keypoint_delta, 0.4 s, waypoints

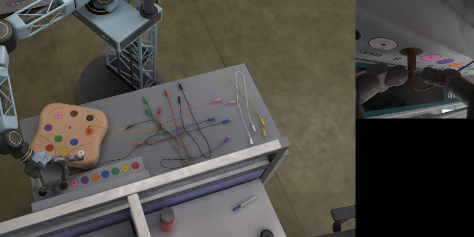R -380 1678 593, 64 69 -32, 52 -8 85, 17, tips 0 -21 158, 30 118 163, 0 19 160, -30 122 159. Base. Camera 1811, 5 88 48, 100 -6 0

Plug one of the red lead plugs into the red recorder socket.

R536433537471517497475517483t500500500i500506494m500501500r500502498 B500500500
